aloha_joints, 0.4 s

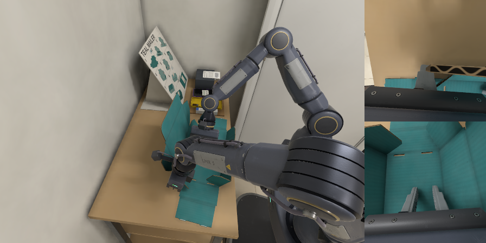R joints 2 45 18 99 6 38 -88, 468 3 18, -4 59 -81, 100 8 1, 30. L joints -5 35 6 99 -41 42 40, 526 162 37, 25 2 -97, 4 -100 -1, 0. Torso joints 421. Base. Camera 387 474 680, 23 -68 -70, -95 -33 0
[-0.090, 0.605, 0.105, 1.735, -0.714, 0.736, 0.693, 0.00, 0.036, 0.779, 0.307, 1.722, 0.107, 0.656, -1.544, 0.27, 0.421, 0.000, 0.000, 0.000]

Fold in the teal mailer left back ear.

[-0.035, 0.562, 0.258, 1.804, -0.640, 0.790, 0.371, 0.00, 0.030, 0.799, 0.295, 1.727, 0.095, 0.632, -1.542, 0.27, 0.420, 0.000, 0.000, 0.000]
